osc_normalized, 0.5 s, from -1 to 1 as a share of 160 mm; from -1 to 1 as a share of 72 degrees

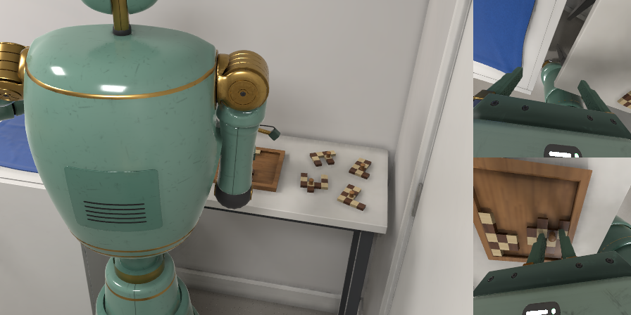R 354 -249 31, 0 0 -100, -99 -16 0, 27. L 366 185 73, 0 0 -100, 0 -100 0, 110. Base. Camera -1075 -247 1119, 81 1 -59, 3 -100 3

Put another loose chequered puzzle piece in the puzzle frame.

[0.000, -0.007, 0.057, 0.000, 0.000, 0.000, 0.61, 0.000, 0.000, 0.000, 0.000, 0.000, 0.000, -1.00, 0.000, 0.000, 0.000]
